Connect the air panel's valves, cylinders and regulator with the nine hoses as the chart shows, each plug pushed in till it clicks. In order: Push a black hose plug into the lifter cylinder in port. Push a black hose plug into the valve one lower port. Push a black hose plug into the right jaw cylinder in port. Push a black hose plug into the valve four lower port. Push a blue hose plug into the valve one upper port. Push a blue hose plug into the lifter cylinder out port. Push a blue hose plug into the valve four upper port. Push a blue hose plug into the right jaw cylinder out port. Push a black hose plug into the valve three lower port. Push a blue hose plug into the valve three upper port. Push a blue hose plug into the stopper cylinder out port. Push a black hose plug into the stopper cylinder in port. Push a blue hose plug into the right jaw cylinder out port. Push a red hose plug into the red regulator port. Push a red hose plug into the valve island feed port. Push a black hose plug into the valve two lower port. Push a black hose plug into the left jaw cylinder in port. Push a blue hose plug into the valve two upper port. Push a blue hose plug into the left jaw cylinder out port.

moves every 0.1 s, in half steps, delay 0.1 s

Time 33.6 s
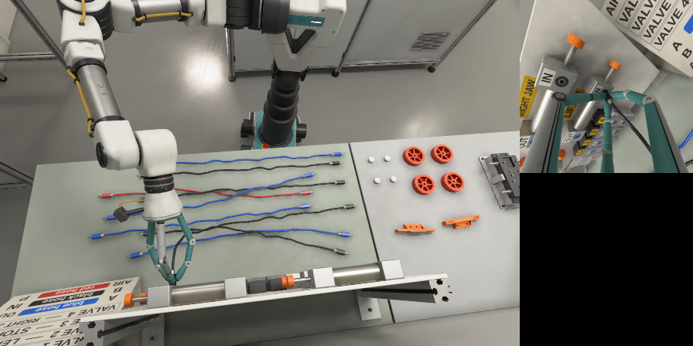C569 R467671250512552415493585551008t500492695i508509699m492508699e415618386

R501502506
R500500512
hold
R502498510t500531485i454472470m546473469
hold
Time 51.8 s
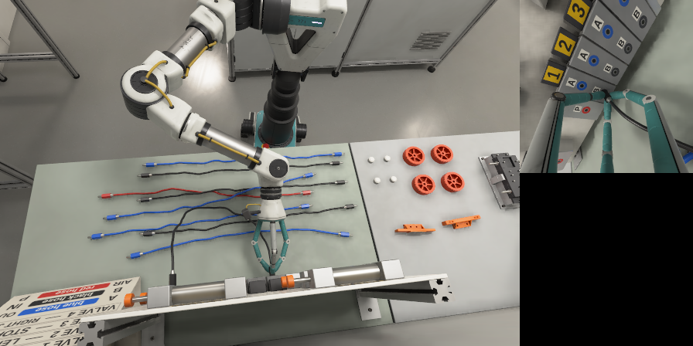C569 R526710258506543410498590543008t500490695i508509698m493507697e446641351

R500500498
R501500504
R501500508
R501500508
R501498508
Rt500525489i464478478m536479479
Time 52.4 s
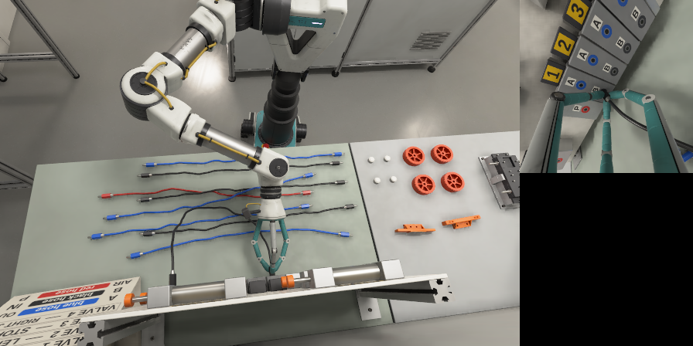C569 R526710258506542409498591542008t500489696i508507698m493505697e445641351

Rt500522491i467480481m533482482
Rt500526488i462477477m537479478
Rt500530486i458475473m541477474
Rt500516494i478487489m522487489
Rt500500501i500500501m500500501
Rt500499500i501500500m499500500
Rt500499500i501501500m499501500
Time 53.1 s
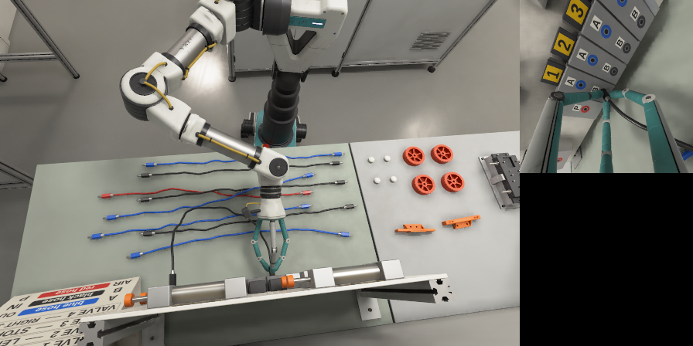C569 R526710259506542409498591542012t500486697i510508699m491506699e445641351

Rt500499499i501501499m499501499
Rt500498499i502501499m499501499
Rt500492501i508504500m492505500
Rt500491502i508503501m491505501
Rt500494502i507502501
Rt500499502m497501501
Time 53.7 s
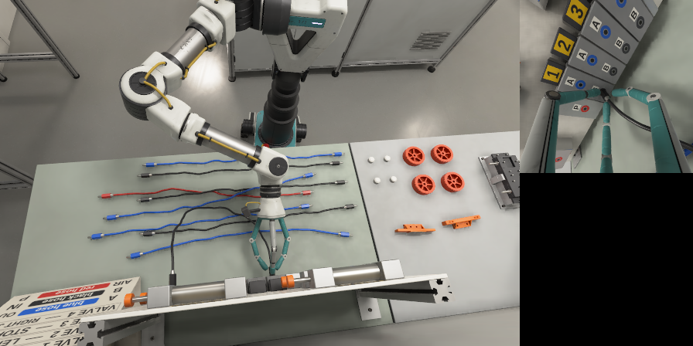C569 R526710259506542410498591542031t500477698i518511699m482511699e445641351

R500494512
R497488534e489494508
R493470560e475480517
R488444583500502500500e464466525
R474424593506510499500e461452531
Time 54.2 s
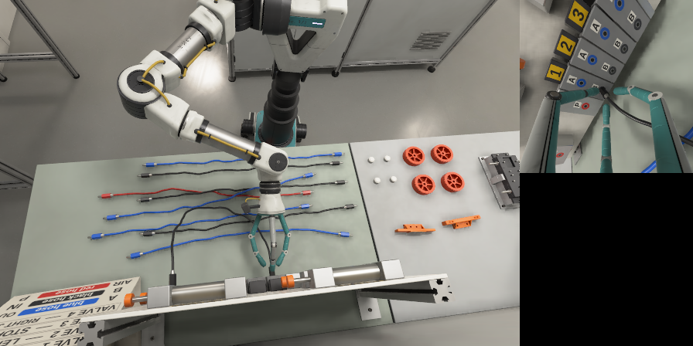C569 R525708264506542409498591542033t500477700i520511699m480512699e442639353

R457414589512520498500e465444533
R442418578520532499500
R432426565525538498500
R427434556527542498500
R422440547527542496500
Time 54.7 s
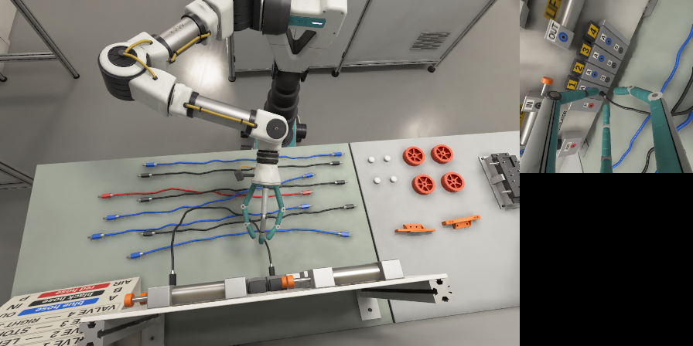C569 R514694280492551414507586551033t500477700i520511699m480511699e436628359

R419442543529544496500
R413444540529544494500
R408448535527544492500e468466538
R403452530526542490500
R397458525524542489500
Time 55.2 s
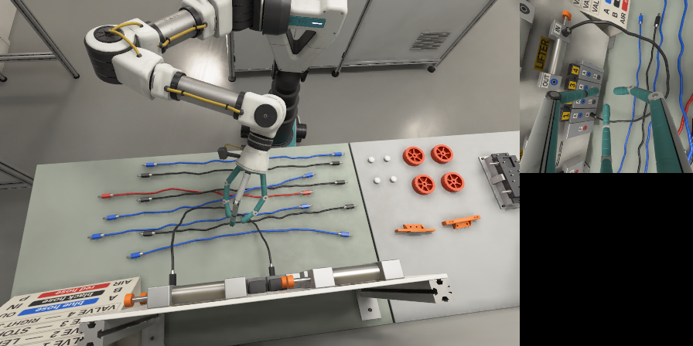C569 R495684289472567431527574561033t500477700i520511699m480511699e431621365

R392466518524542487500
R389472514522544485500
R385478509523544483500
R386484507521544483500
R386490503519542483500e464512539
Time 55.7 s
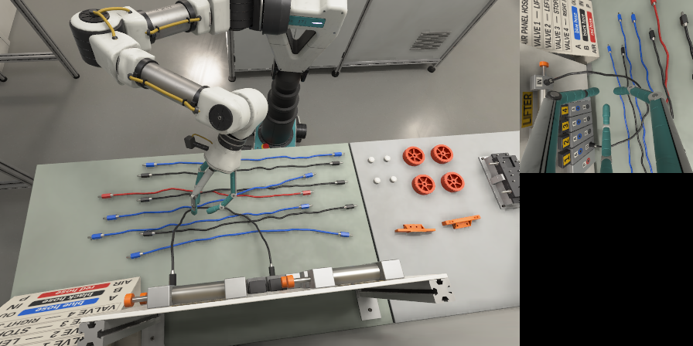C569 R472679294462580453552560560033t500477700i520511699m480511699e422622374

R391500498517542482500e471512532
R400508491515542480500
R413518485515544480500
R424526479513544478500
R435534474513542478500
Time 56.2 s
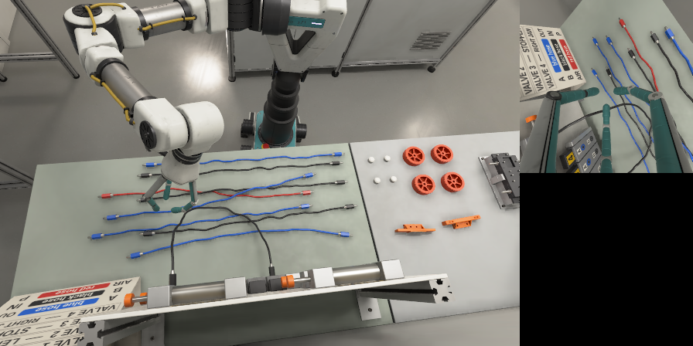C569 R451681293463589474576545548033t500477700i520511699m480511699e419625378

R446542470511542477500
R453550465509542477500
R459558462507542477500
R463570462507542477500
R465586462507540477500
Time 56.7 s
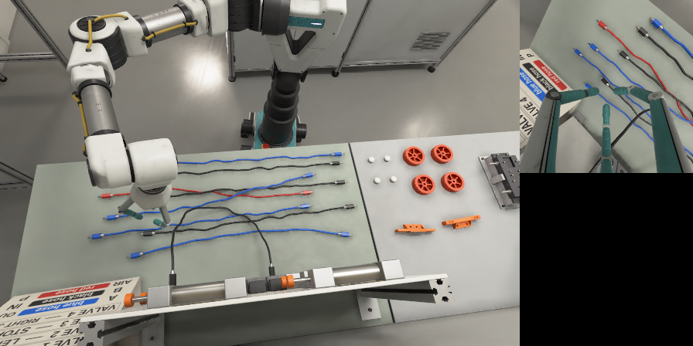C569 R441692288474596491593528526033t500477700i520511699m480511699e421630373

R470590471505532481500
R478582483
R489556494
R498530500
hold
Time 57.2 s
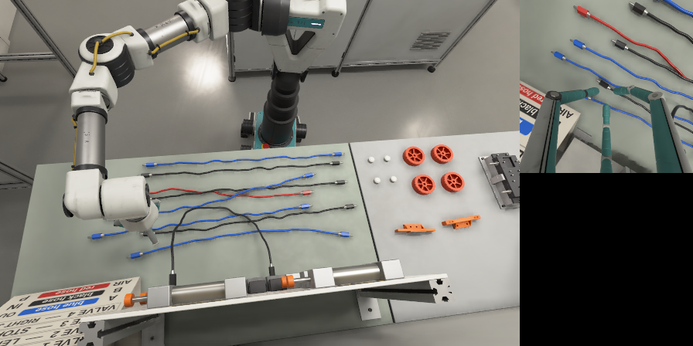C569 R437707283483599498598517510033t500477700i520511699m480511699e422638370

hold
R502498502
hold
R502498502500500502500t500503500i498499500m502499500
R504508503493502509500t500504499i495497499m505497499
R507520505485504516500t500517494i479488492m521488492
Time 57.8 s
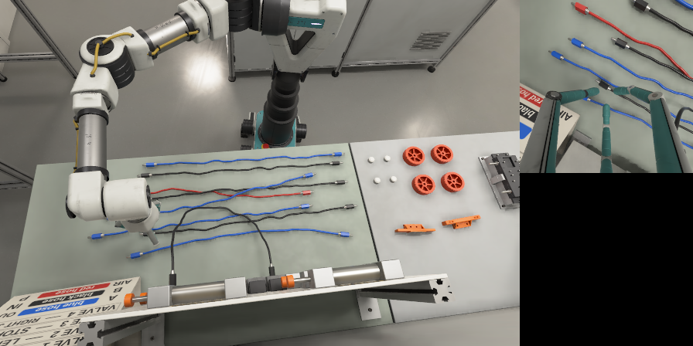C569 R437709283482598498598518510030t500479699i519511699m481511699e422638370

R511532508476504525500t500501500i499499500m501499500
R511538508472506528500t500510497i489493496m511493496e485506516
R513542508469506532500t500493503i510506504m490506504e488506514
R513544506469506530500t500494502e495506505
R512546504478502523500
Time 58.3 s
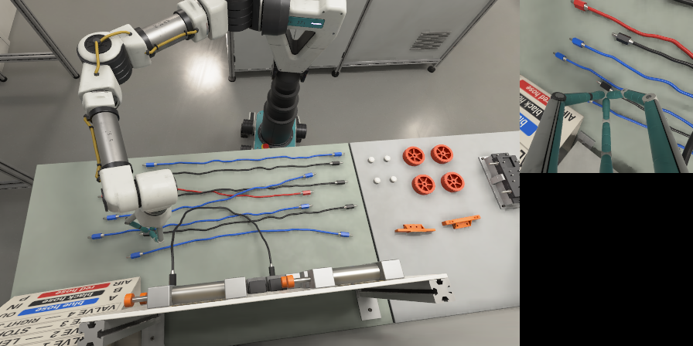C569 R437716283465592483593536502014t500486698i511506697m489506697e419639373

R507546505
R503534509495500505500
R500518516
R499506520
R499502522
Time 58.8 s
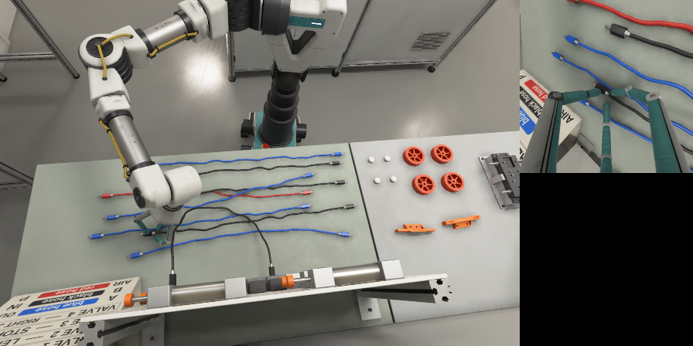C569 R437722284458587476590543498023t500481699i513508698m484510699e419640374

R500492514i505502502
R499484506502500498500i507503503
R498482498505500493500i507503503
R495486493512498488500i505502502
R493490491519498481500i501500500
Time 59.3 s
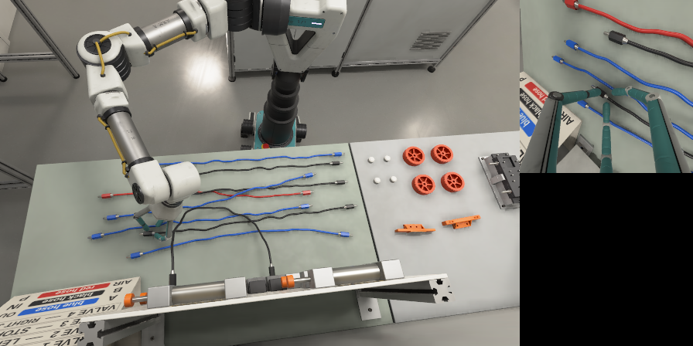C569 R437721285460589477591541499027t500481699i518510700m484510699e418640375

R492494489524496475500i498499499
R490496486524496473500
R488496486524496473500
R490496488522498475500
R491498491519498481500
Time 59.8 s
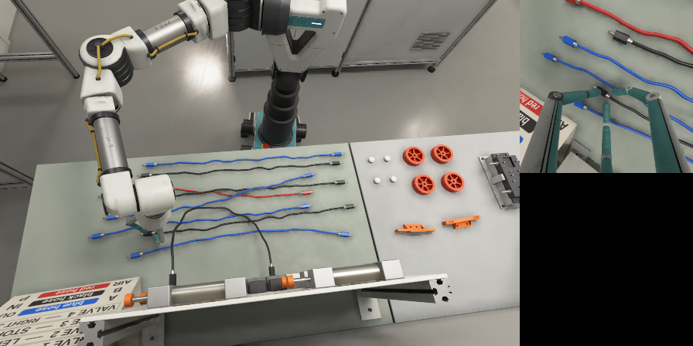C569 R436721284475597492597525506026t500481699i517510700m484510699e421641372

R497504495512498488500
R498506500
R502508502
R502508502
R500510502
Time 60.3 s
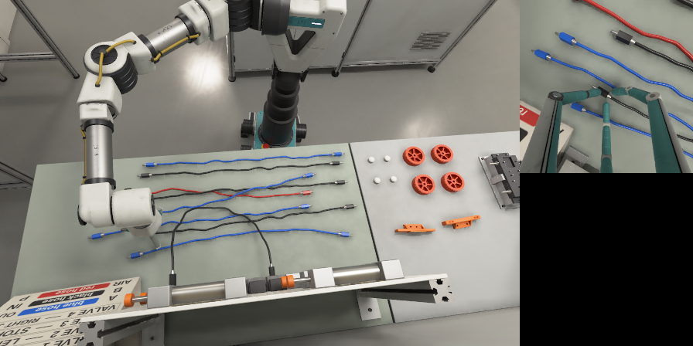C569 R435722283482598498598518509026t500481699i517510700m484510699e422643370

R496510501
R494510501t500500501
R492510501
R494512501502500502500
R494514501501500506500
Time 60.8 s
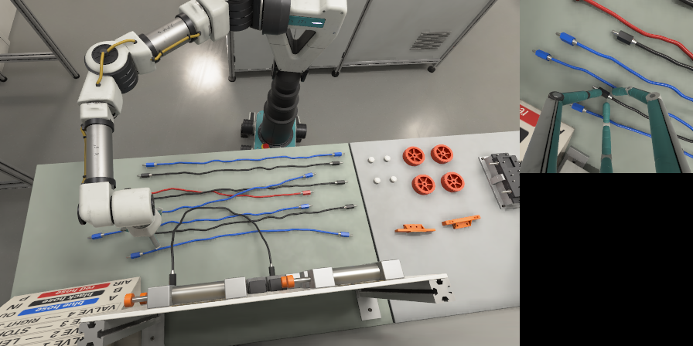C569 R434722283482598498598518509024t500484698i517510700m484510699e422643370

R498516502500500514500t500496503
R500516502499500518500t500495503
R500516502500500516500t500494503
Rt500493503
Rt500492503
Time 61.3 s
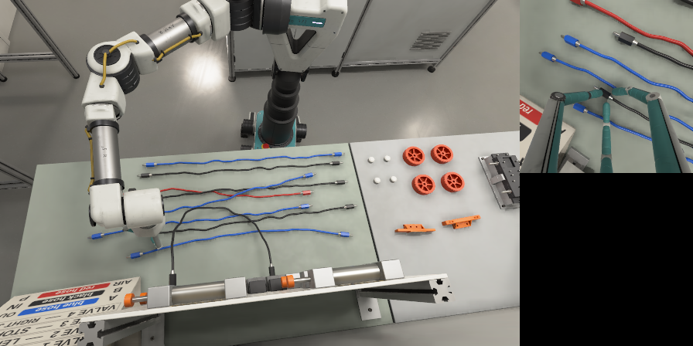C569 R434722283473596498596527509023t500485699i517510700m484510699e424642368

R494514501500500500500
Rt500496501
hold
R497508504500500500500t500501500i498499500m501499500
R500510502499500510500t500502499i495498500m504498500
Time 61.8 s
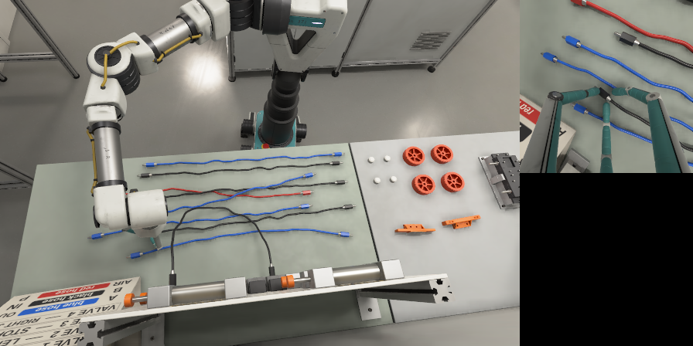C569 R433723283472596498596528508027t500478700i516509700m484509699e424642368

R500510502499500522500t500502499i496498500
R504512503498500530500i496497500m504498500
R504514503497500536500t500499500i496497500m503498500
R504514503497500536500i496498500m503498500
R504516503496500538500i500501500m503498500
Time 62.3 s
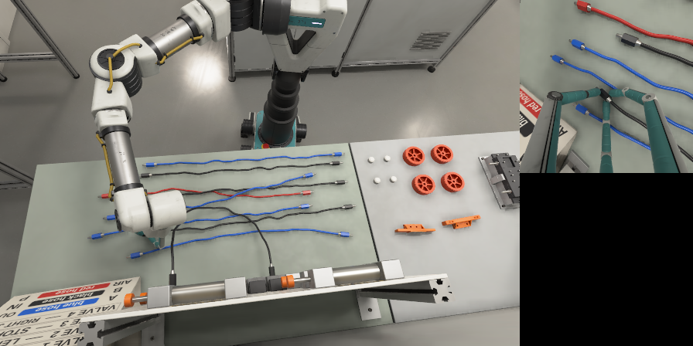C569 R433724283455589496589545508017t500479699i510504699m489505699e427641365

R504516503497500534500t500506499i493498498m506498498
R501516504497500532500t500522492i475488488m524489489e530500474
R499514504499500522500t500536484i459480476m539481477
R499510504t500539482i454477472m544478473
Rt500536484m544478473
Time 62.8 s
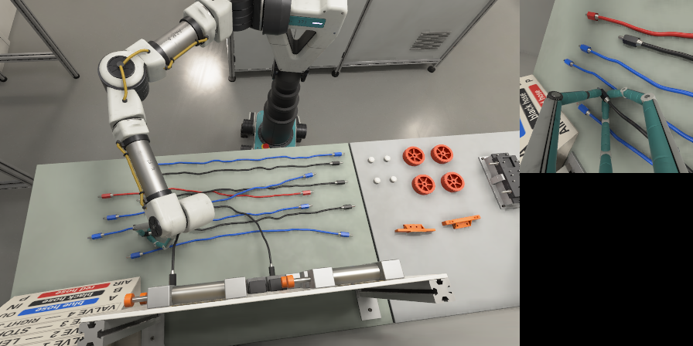C569 R432725282439579495579561507010t500484697i508502697m492503697e433640360

Ri455477472
R499502504
R500496502
R500484502
R502472502
R502454502
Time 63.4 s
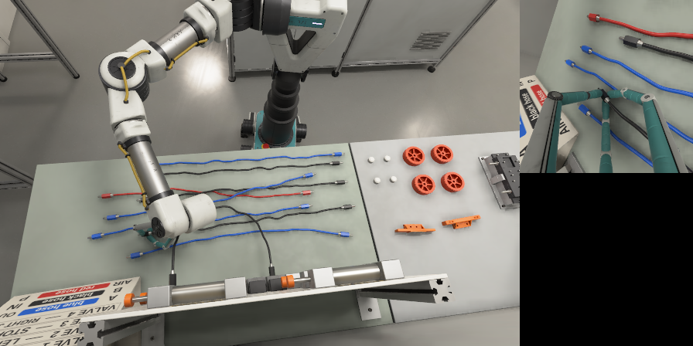C569 R432724283439579495578562507008t500487695i508504698m492504697e432639360

R501442504t500528488i454474469m546475470
R501434504
R504434503
R504452503
Rt500528489i453475469m546476470
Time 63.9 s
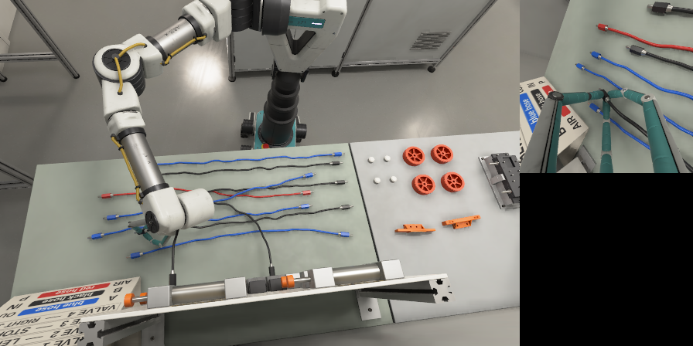C569 R432713283439579495579562507008t500488695i508504698m492505698e431635362

R502488502
R502494502
hold
hold
Ri452476469m547477470
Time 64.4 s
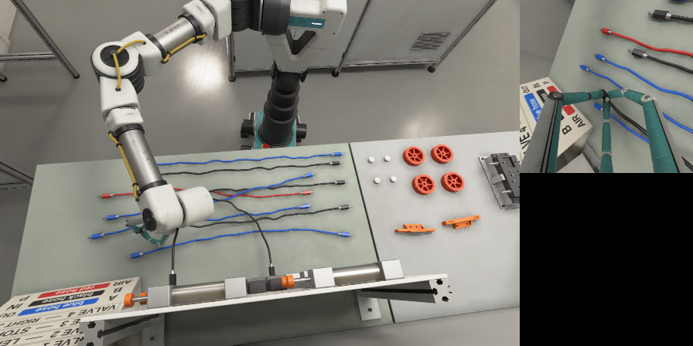C569 R432711283439579495578562507008t500488695i508504698m492505698e431634362

hold
hold
hold
hold
Rt500527490i451476468m547477469
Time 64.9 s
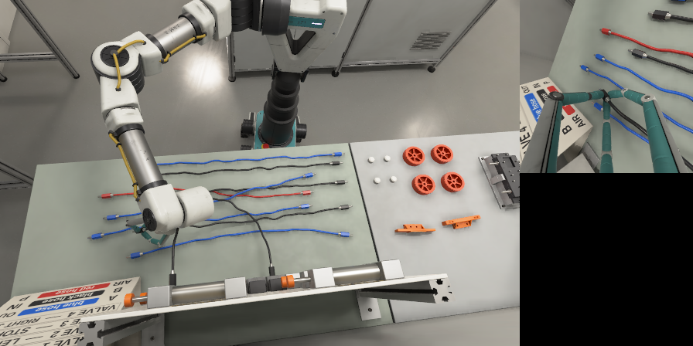C569 R432711283439579495578562507008t500488695i508504698m492505698e431634362

R502496502
R502488502498494502500
R502478502497486504500
R500462502495474505500
R498450502495464509500i450477468m548477469
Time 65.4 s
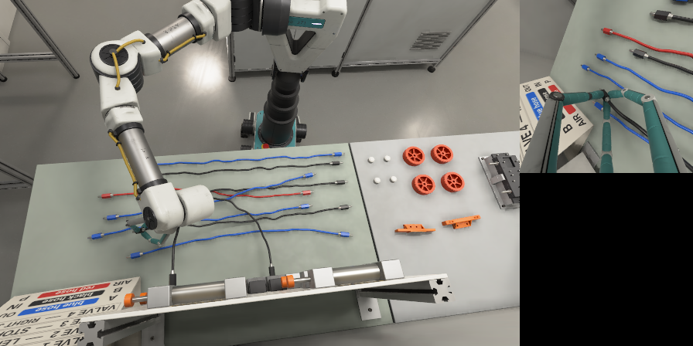C569 R432709282438578492577563510008t500488696i508505698m492505698e430633364

R496442501494456511500
R496438501492454511500
R494438501492454511500e453472556
R494436501492454511500
R494438501492454511500t500525490i450477467m549477468
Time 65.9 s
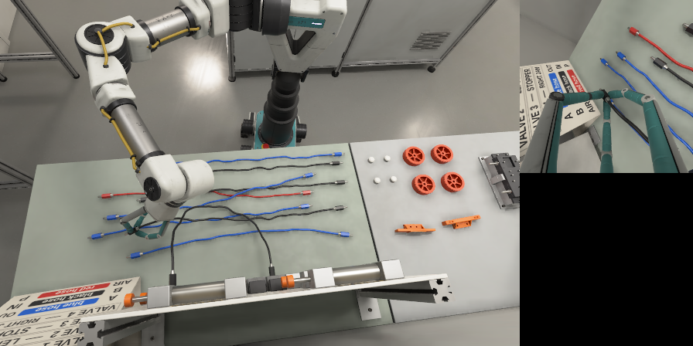C569 R431698281439573469567569528008t500488696i508505698m492506698e421627374

R496438501492452511500
R494438501492452511500
R494436501492452513500
R492434501492454513500
R492436501492454513500
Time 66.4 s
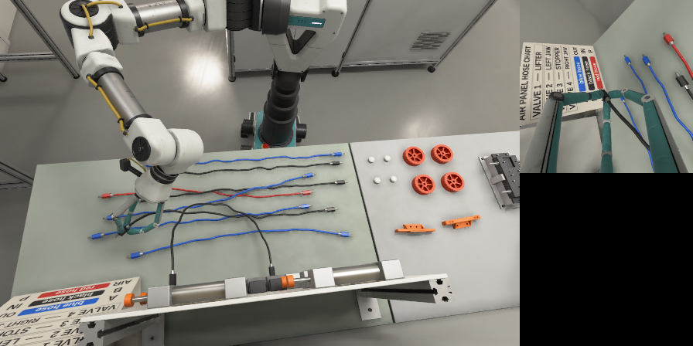C569 R429685279447566447549575544008t500488696i508505698m492506698e411626388

R494434501492454511500
R496432501490452511500t500524491i450478467m550477467
R512424504491452509500
R531418507491452507500
R559414501491452505500e482500550
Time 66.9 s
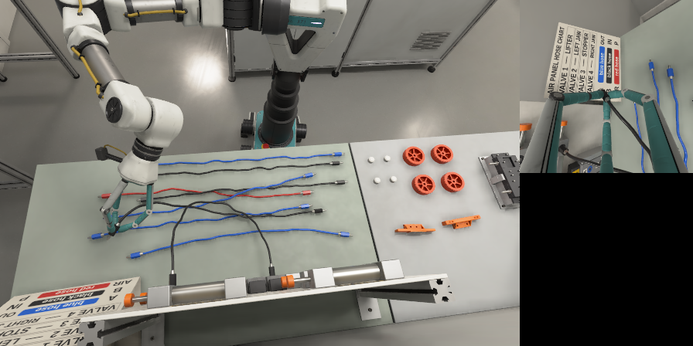C569 R430672278463559429528581552008t500488696i508505698m493506698e404628403

R580418496490452502500
R593426488488452502500
R598432482486452502500
R597438474484452502500
R596444468482454501500t500523492i449478467m550478467
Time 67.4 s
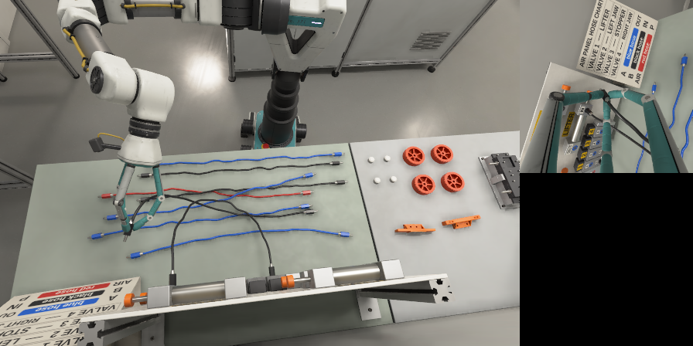C569 R447657275487553416508585552008t500488696i508505698m493506698e403627406

R591456449484458500500
R581474431486464500500e516490460
R560492426490474501500
R538506435i449478466m551478466
R518508458
